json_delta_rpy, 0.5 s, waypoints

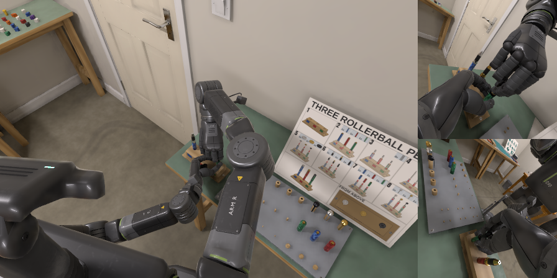R 512 -102 102, 0 0 -100, -95 -32 0, 7, tips 15 35 125, 24 56 126, 6 56 125, -10 40 66, -21 39 59. L 512 -100 59, 73 -61 -31, -64 -76 0, 10, tips 15 -33 124, 24 -57 125, 7 -58 126, -10 -43 56, -22 -42 51. Base. Camera 17 -259 868, 57 21 -79, 29 -96 -5

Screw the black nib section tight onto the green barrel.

{"right": {"position": {"x": -0.4, "y": -0.7, "z": 0.0}, "rotation": {"roll": 0.1, "pitch": 0.0, "yaw": -62.6}, "grip": 0.00, "thumb": {"thumb_x": 2.0, "thumb_y": 13.4, "thumb_z": -4.4}, "index": {"index_x": -1.0, "index_y": -6.0, "index_z": -2.4}, "middle": {"middle_x": -0.3, "middle_y": -4.8, "middle_z": -2.4}, "ring": {"ring_x": 0.1, "ring_y": 0.0, "ring_z": -5.8}, "little": {"little_x": 0.6, "little_y": 0.6, "little_z": -4.5}}, "left": {"position": {"x": 0.4, "y": -0.9, "z": -0.5}, "rotation": {"roll": 0.2, "pitch": 0.3, "yaw": -0.2}, "grip": 0.00, "thumb": {"thumb_x": 1.3, "thumb_y": -10.6, "thumb_z": -3.3}, "index": {"index_x": -0.9, "index_y": 4.3, "index_z": -1.4}, "middle": {"middle_x": -0.8, "middle_y": 8.7, "middle_z": -3.7}, "ring": {"ring_x": -0.1, "ring_y": 0.6, "ring_z": 0.1}, "little": {"little_x": 0.4, "little_y": 0.0, "little_z": 0.0}}, "base": {"forward": -0.1, "left": -0.1, "turn_left": 0.0}}
